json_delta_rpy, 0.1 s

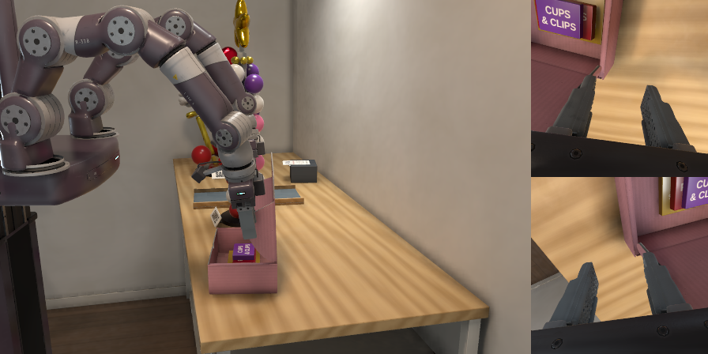R 502 -177 188, 13 22 -97, -3 98 22, 49. L 500 168 186, 12 -22 -97, 2 98 -22, 49. Base. Camera 547 -1235 572, -1 97 -25, 100 1 -1

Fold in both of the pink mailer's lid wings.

{"right": {"position": {"x": 0.6, "y": 2.7, "z": 0.0}, "grip": 0.53}, "left": {"position": {"x": 0.8, "y": -3.0, "z": -0.3}}}
